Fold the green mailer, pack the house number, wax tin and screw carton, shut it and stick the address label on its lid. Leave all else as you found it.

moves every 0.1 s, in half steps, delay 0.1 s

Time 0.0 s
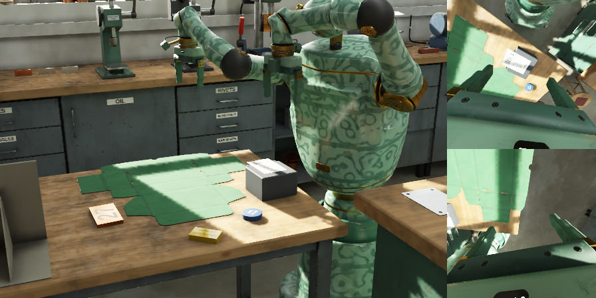C519 R472594706499600501435499576110e512569653 L545592635500600501565500424110e595529583

hold
R503492501 L503492501
R503476503e504482505 L503478503e509476509
R503460503498500501500e509466509 L503460503498500501500e514458516
R503452503e510460513 L504452505e514452516
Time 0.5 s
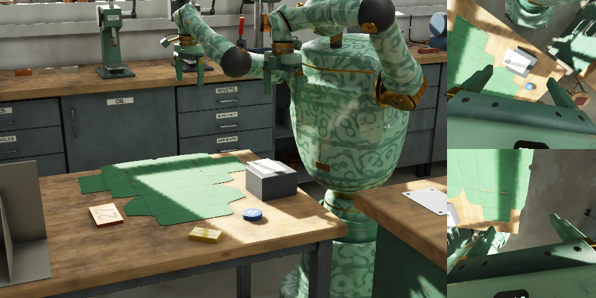C519 R472590706499600501435499576110e512567653 L545589635500600501565500424110e596527584

R501458502500500500500e509464511 L503458501e511460510
R497468499e510472508 L497468497e507466506
R497486497e506488504 L497484497502500499500e501480502
hold
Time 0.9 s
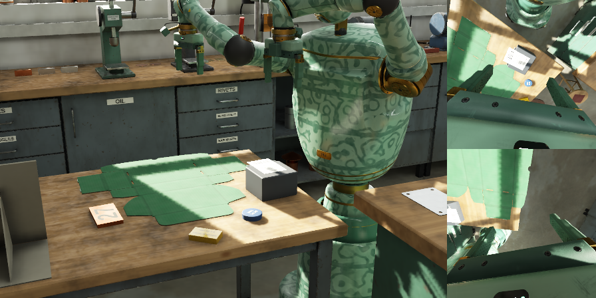C519 R472582706499600500435499576110e514559655 L545581635500600500565500424110e599518586

hold
R500498500500500500500
hold
hold
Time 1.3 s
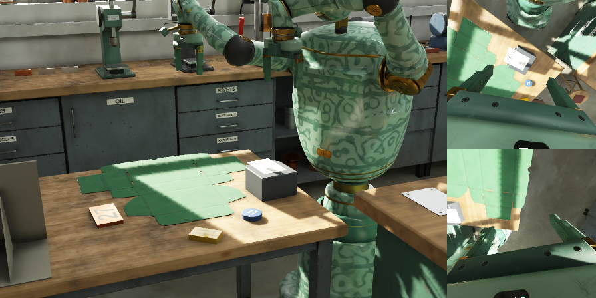C519 R472583706499600500435499576110e514559656 L545581635500600501565500424110e599517586

B499499501
L500500500 B497496504
B494491507
B490487511
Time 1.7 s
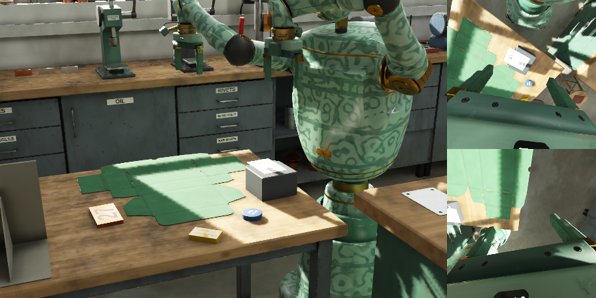C519 R472582706499600501435499576110e514558656 L545581636500600501565501424110e599517587

B487483514
R503498501 B484479517
B482476520
B480472524
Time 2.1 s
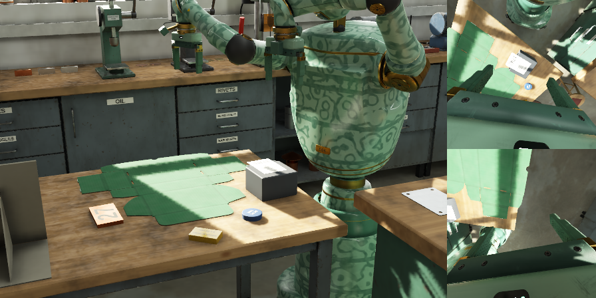C519 R470582710499600500431499573110e515558661 L547581643500600501569500427110e603517596

B478469526
B475466528
B473463531
B473462532
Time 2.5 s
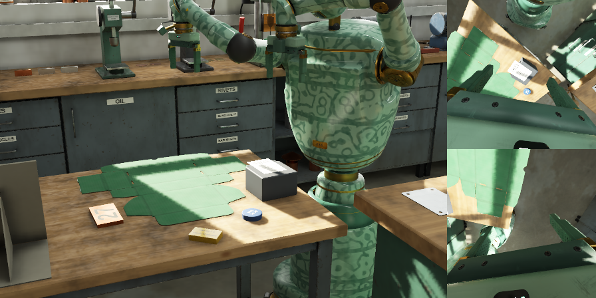C519 R467582715499600500426499567110e516558670 L549581655500600501574500433110e608517612

B471460533
B469458535
B469456536
B469456536
